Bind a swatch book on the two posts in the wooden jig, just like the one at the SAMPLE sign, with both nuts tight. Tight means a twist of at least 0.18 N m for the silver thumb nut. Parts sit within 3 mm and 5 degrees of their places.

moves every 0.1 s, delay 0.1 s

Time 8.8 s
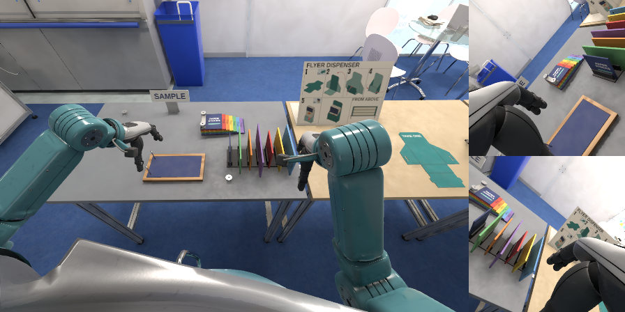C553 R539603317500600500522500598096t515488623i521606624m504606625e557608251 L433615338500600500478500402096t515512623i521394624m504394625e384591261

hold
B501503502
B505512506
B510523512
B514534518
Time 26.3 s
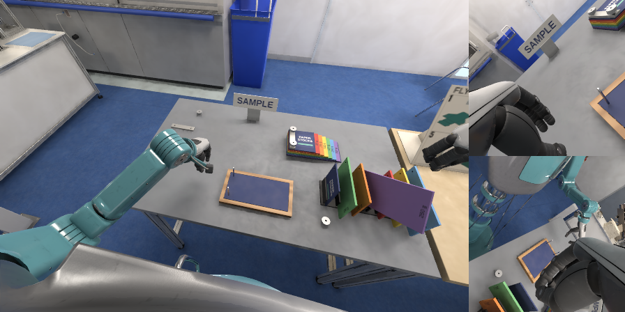C553 R596581303510598518401510498000t515545621i521552623m504547622e626561236 L471634341500600500478500403030t515475625i521431625m504431626e412606271

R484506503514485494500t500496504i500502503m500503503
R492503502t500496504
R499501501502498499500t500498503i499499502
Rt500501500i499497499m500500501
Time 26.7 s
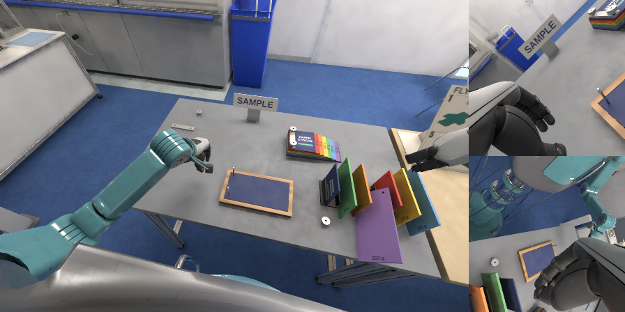C553 R591583304512593535403519484000t516542624i521555626m504550625e625562234 L471634341500600500478500403030t515475625i521431625m504431626e412606271

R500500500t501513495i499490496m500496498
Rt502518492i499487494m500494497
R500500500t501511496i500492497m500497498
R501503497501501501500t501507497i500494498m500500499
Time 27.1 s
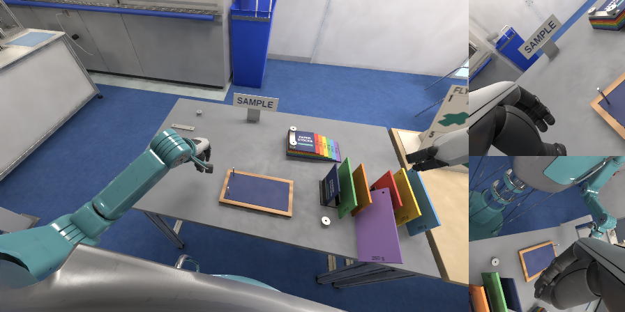C553 R591583304512593535403519483000t515545624i521552625m504549625e625562234 L471634341500600500478500403030t515475625i521431625m504431626e412606271

R502508492503502502500t500497499i500503499m500507500
R504515485505503505500t500486500i501511500m500509499
R505521478508505508500t500483501i501514501m500515502e512472443
R505524474509506509500t500486501i500511501m500512501e512439436
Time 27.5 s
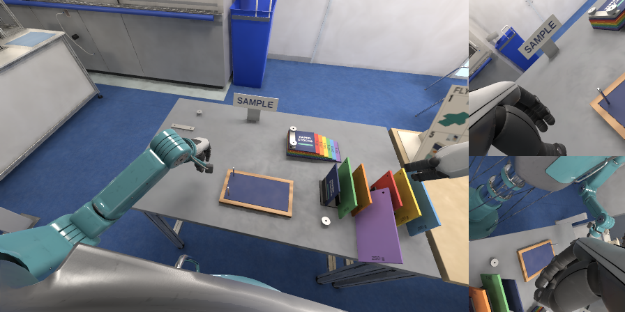C553 R592588300509592539402515488003t515538623i522558625m504555624e627561226 L471634341500600500478500403030t515475625i521431625m504431626e412606271

R503523474509505508500e505414450
R503522477509505508500i499501500e496416471
R506524476509507509500t500500501i499499500e491440480
R510528472511508510500e491468479
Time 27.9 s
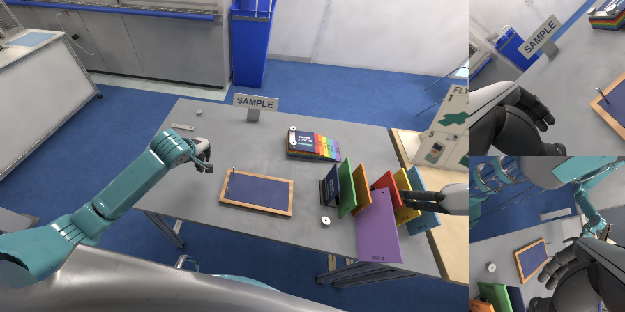C553 R593597290502586550400504497023t515528624i522566626m504565625e629532205 L471634341500600500478500403030t515475625i521431625m504431626e412606271

R511531467512509510500t500501500e493490478
R509532466512509510500e495504478
R507532467511508510500
R506533468511507510500
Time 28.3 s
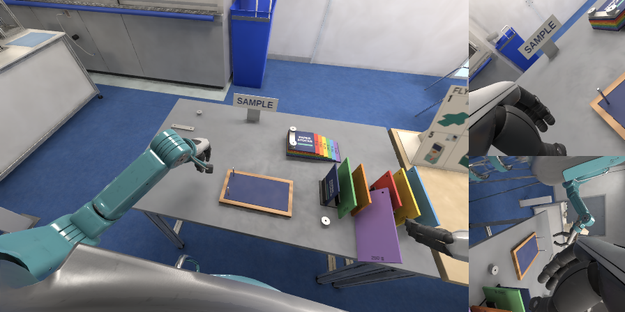C553 R597610277497577564401488509022t515529624i521565626m504566625e626525197 L471635341500600500478500403030t515475625i521431625m504431626e412606271

R506533468512507510500
R506533468512508510500
R505533470511508510500
R503534473511508510500
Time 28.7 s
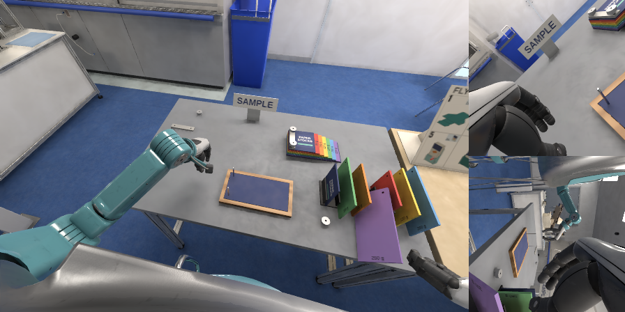C553 R599623264494564577406471517021t515529624i521565626m504566625e626533193 L471634341500600500478500403030t515475625i521431625m504431626e412606271

R499534481510508508500
R494534491509507507500
R489533501507505506500
R486531507506504506500
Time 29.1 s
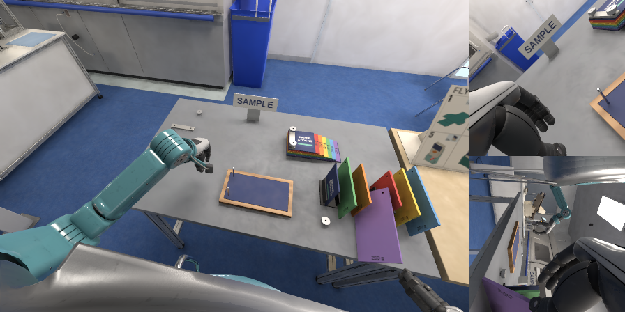C553 R598637258495551586412456521022t515529624i521565626m504566625e629549203 L471634341500600500478500403030t515475625i521431625m504431626e412606271

R487526509505504505500
R489521507504503503500
R493513504502502502500
R497505502
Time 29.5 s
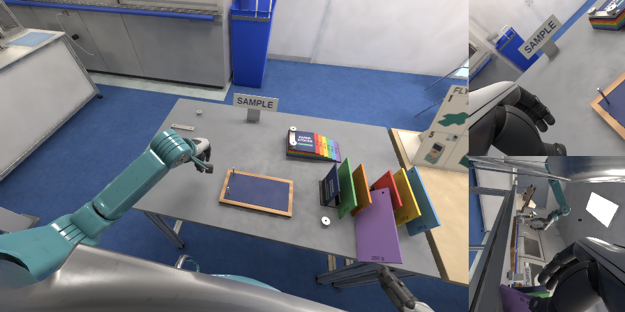C553 R593647262496544589416449521022t515529624i521565626m504566625e626565213 L471634341500600500478500403030t515475625i521431625m504431626e412606271

hold
hold
R500500502
R502501509
R504501518
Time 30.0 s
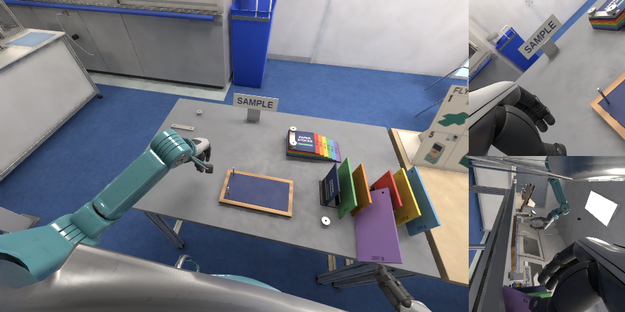C553 R593648262496545589417449522022t515529624i521565626m504566625e626567213 L471634341500600500478500403030t515475625i521431625m504431626e412606271

R505501525
R506502527
R505501525
R504501520
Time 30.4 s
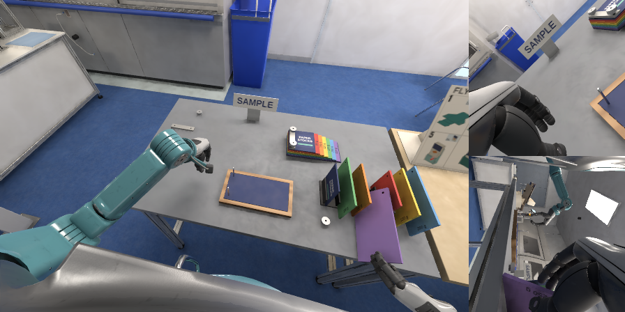C553 R595648272496544589417449522022t515529624i521565626m504566625e625568216 L471634341500600500478500403030t515475625i521431625m504431626e412606271

R502500512
R501500504
hold
hold
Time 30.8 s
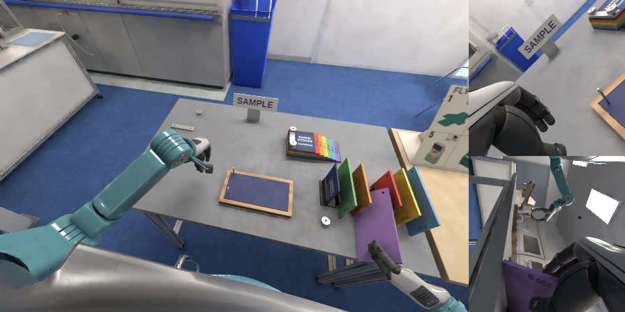C553 R596648277496545589417449522022t515529624i521565626m504566625e625568218 L471634341500600500478500403030t515475625i521431625m504431626e412606271

hold
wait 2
Re500502490
Re499503484
R500500500e498503484
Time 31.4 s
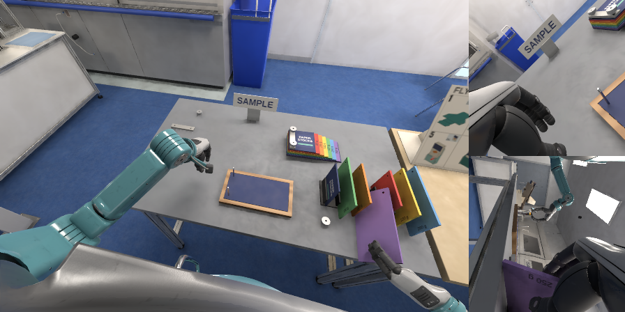C553 R596648277496545589417449522022t515529624i521565626m504566625e625568216 L471634341500600500478500403030t515475625i521431625m504431626e412605271

Re498502487
Re497503486
Re497504485
Re496504485
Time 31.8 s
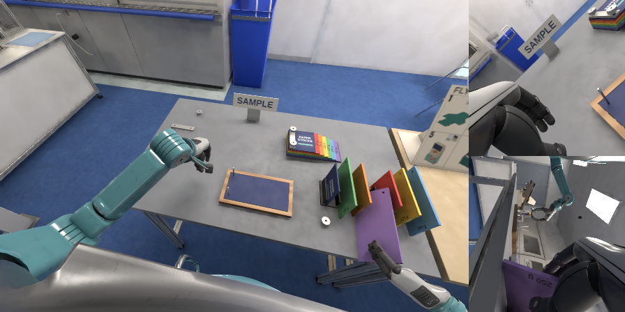C553 R596648277496545589417449522022t515529624i521565626m504566625e624570210 L471634341500600500478500403030t515475625i521431625m504431626e412606271

Re496504486
Re495504485
Re495505486
Re494505486
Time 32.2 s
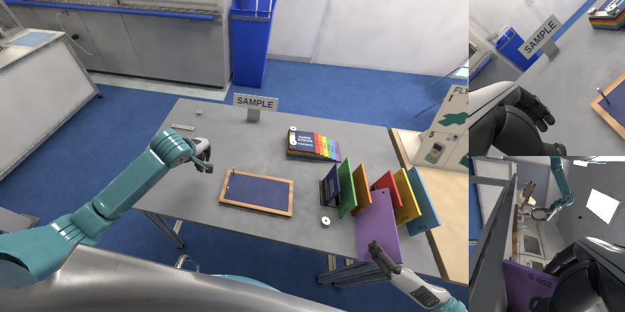C553 R596648277496545589417449522022t515529624i521565626m504566625e623572204 L471634341500600500478500403030t515475625i521431625m504431626e412606271

Re493506486
R500500500e492507484
Re491508484
Re490509484
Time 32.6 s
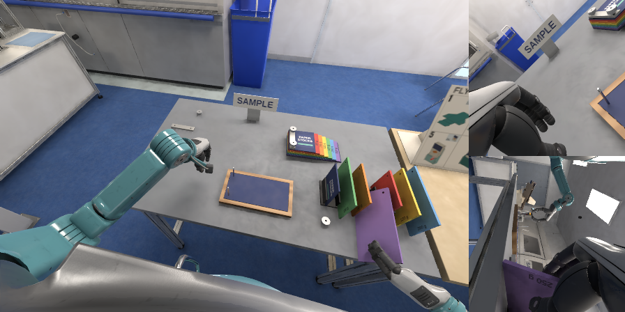C553 R596648277496545589417449522022t515529624i521565626m504566625e620574198 L471634341500600500478500403030t515475625i521431625m504431626e412605271

Re488510483
Re486511483
Re485512484
Re483513485
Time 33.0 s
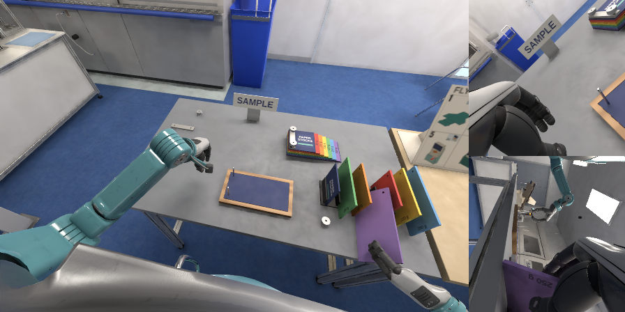C553 R596648277496545589417449522022t515529624i521565626m504566625e615579191 L471634341500600500478500403030t515475625i521431625m504431626e412606271

Re481514485
Re480515487
Re479515488
Re481514491
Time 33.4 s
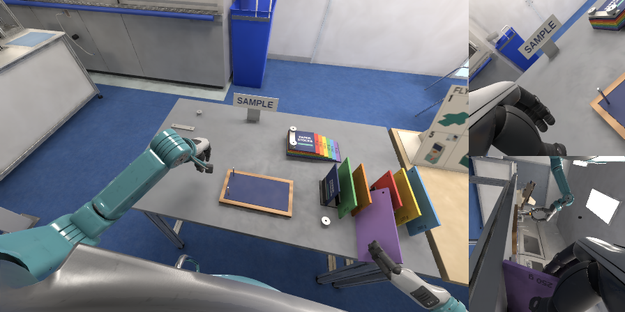C553 R596648277496545589417449522022t515529624i521565626m504566625e607585185 L471634341500600500478500403030t515475625i521431625m504431626e412606271

hold
hold
hold
hold
Re493505497
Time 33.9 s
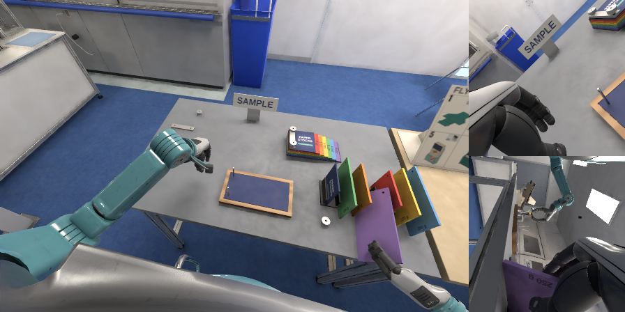C553 R596648277496545589417449522022t515529624i521565626m504566625e602588183 L471634341500600500478500403030t515475625i521431625m504431626e412606271

Re481513495
Re473519495
Re470521497
Re468521500
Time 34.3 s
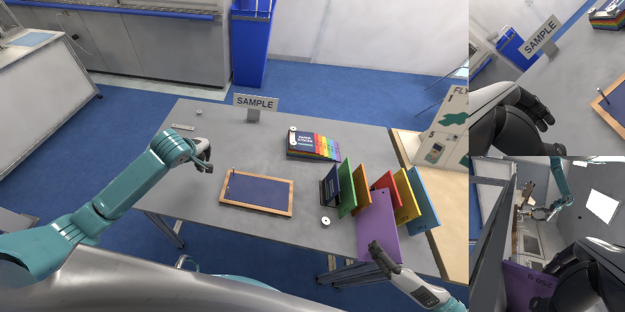C553 R596648277496545589417449522022t515529624i521565626m504566625e596593182 L471634341500600500478500403030t515475625i521431625m504431626e412605271

Re467521504
Re467521508
R500500500e467521512
Re467520517
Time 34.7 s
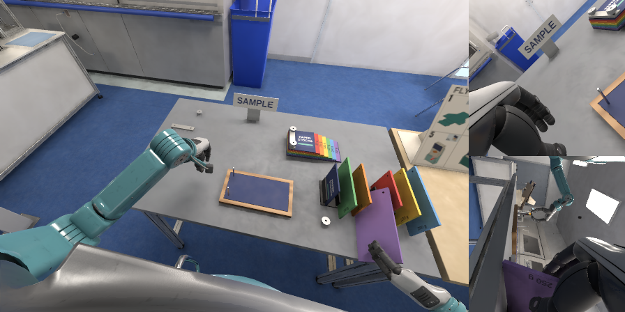C553 R596648277496545589417449522022t515529624i521565626m504566625e582602183 L471634341500600500478500403030t515475625i521431625m504431626e412605271

Re468519521
Re474515521
hold
hold
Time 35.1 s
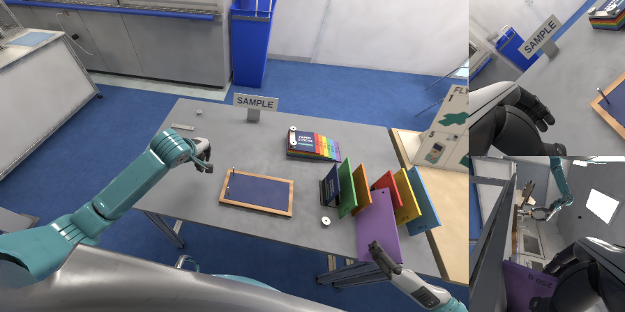C553 R596648277496545589417449522022t515529624i521565626m504566625e570610191 L471634341500600500478500403030t515475625i521431625m504431626e412606271

hold
Ri500498500m500499500
Rt500504500i500494500m500495500
Ri500494500
Rt500504500i500493499m500495500
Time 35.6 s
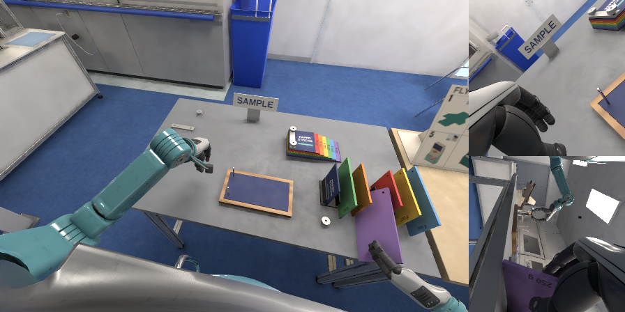C553 R596648277496545589417449522019t515529624i521563626m504564625e569610192 L471634341500600500478500403030t515475625i521431625m504431626e412606271

Rt500504500i500493499m500495500
Rt500504500i500494500m500495500
Rt500504500m500495500
Rt500504500i500495500m500495500
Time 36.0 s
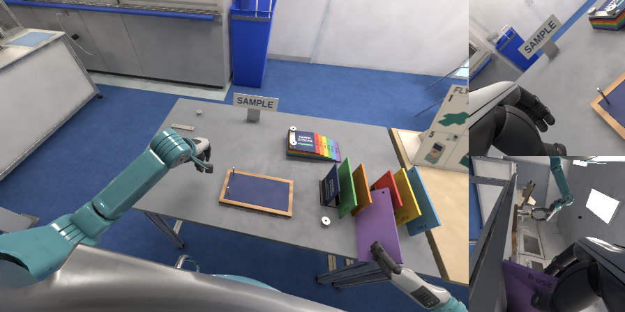C553 R596648277496545589417449522007t515534624i521555625m504558625e569610192 L471634341500600500478500403030t515475625i521431625m504431626e412606271

Rt500499500i500499500m500495500
Rt500502500i500497499m500499500
Rt501513496i499491496m500498498
Rt502524491i499485494m501495497
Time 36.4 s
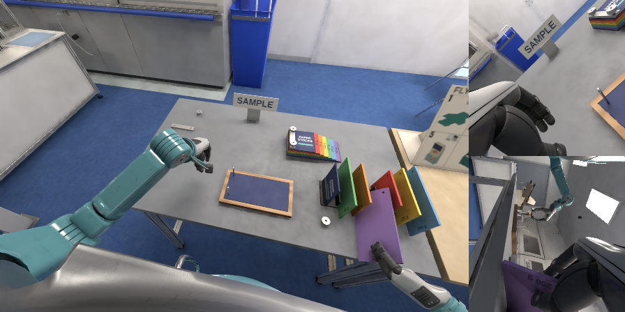C553 R596648277496545589417449522004t515534625i521553626m504553626e569610192 L471634341500600500478500403030t515475625i521431625m504431626e412606271

Rt503528488i498482492m501493496
Rt503526488
Rt503526488i496481491m500492496
R501496501497500499500i495481491
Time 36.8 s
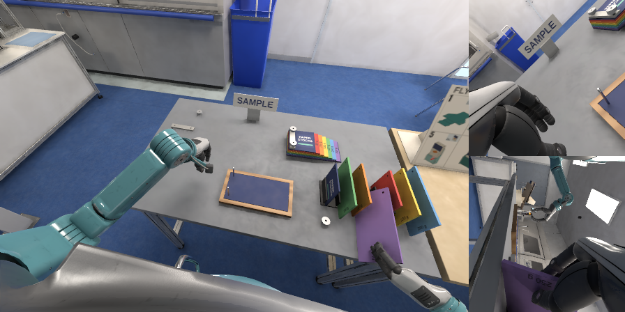C553 R596648277496545589417449522000t516537624i524552626m505553625e569610192 L471634341500600500478500403030t515475625i521431625m504431626e412606271

R503490503493499498500
R505481506488497497500
R506475508485495497500
R506472510483495497500e527490497
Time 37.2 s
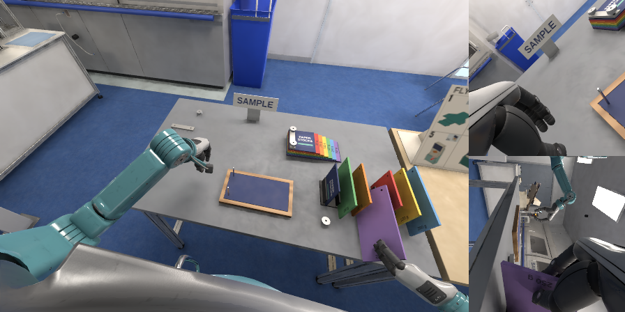C553 R597644278495553584415453525000t515537624i522552626m504553625e572609189 L471634341500600500478500403030t515475625i521431625m504431626e412606271

R505472512483495497500e530490502
R505473515483495497500e535489507
R504474516483495497500e539487513
R504475517483495497500e540485519
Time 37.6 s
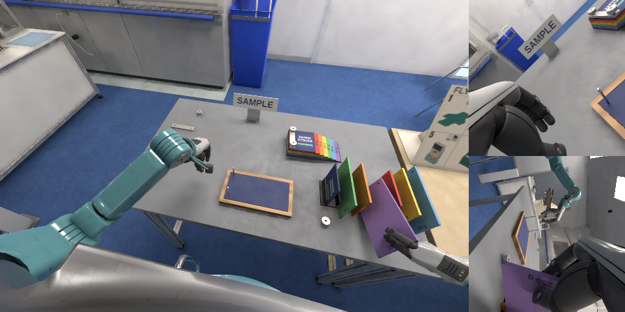C553 R599633283493573568411464529000t515537624i522552626m504553625e585604190 L471634341500600500478500403030t515475625i521431625m504431626e412606271

R503477519483495497500e539484525
R502478521483495497500e538482531
R501479522483495496500e536481536
R501481523483495496500e532480541
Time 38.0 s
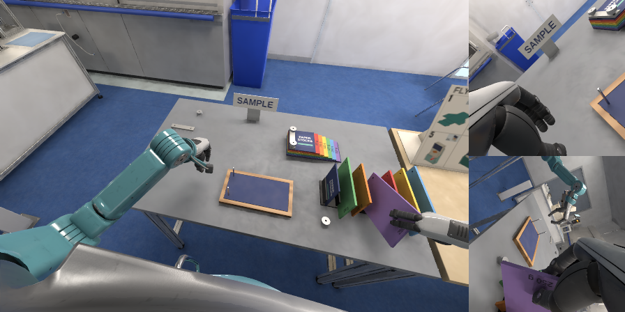C553 R601624290492588547408476530000t515537624i522552626m504554625e601597200 L471634341500600500478500403030t515475625i521431625m504431626e412606271

R501483524482495497500
R500484525482495497500
R499486526483496497500
R498488526484496496500t505526489i497481491
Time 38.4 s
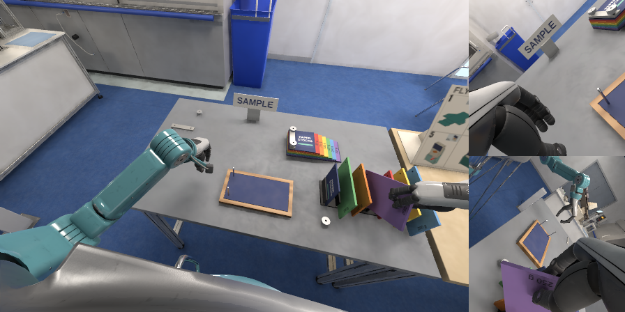C553 R601617299494598521404489527000t515538624i522552626m504554625e613588219 L471634341500600500478500403030t515475625i521431625m504431626e412606271

R497489527484495497500
R498486521488496497500e501480542
R499483512494498498500e506480521
R501486503498500499500e506486506
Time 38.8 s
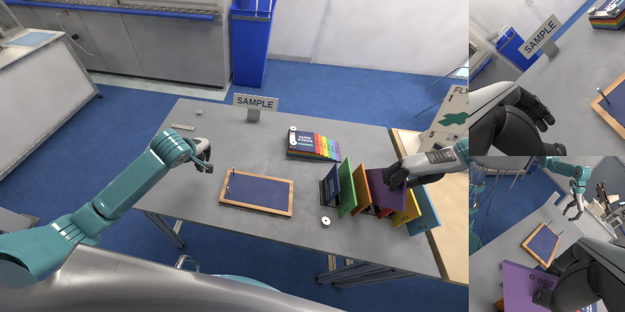C553 R600612308498600498403499522000t515538624i521552626m504554625e614581240 L471634341500600500478500403030t515475625i521431625m504431626e412606271

hold
hold
hold
R500490500e505493500
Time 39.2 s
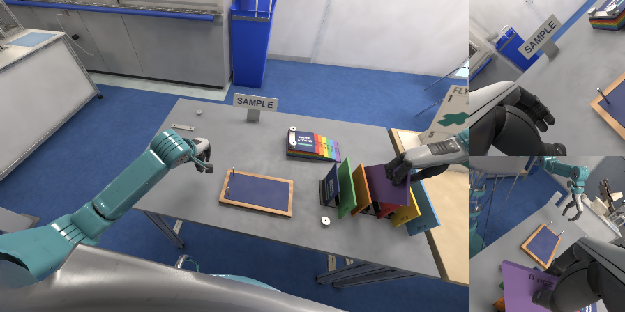C553 R600609309499600496403500522000t515538624i521552626m504553625e616578242 L471634341500600500478500403030t515475625i521431625m504431626e412606271

R500479500e508486501
R500466500e511478503
R499457500e512474504
R497452500502498499500e511471505
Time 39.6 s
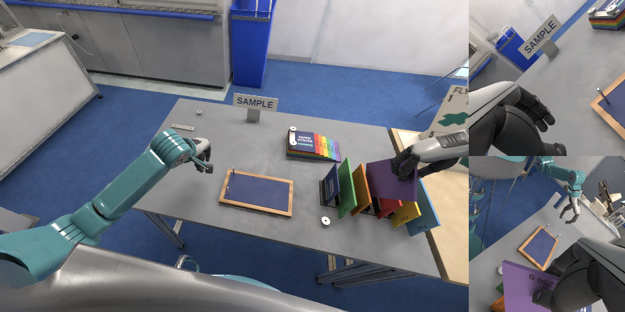C553 R600601309499600496402500522000t515538624i521552626m504554625e619572242 L471634341500600500478500403030t515475625i521431625m504431626e412606271

R495454500504495498500e510470504
R490469501508490496500e507479501
R485488501512486494500e504491498
R483500501514485493500e501501496
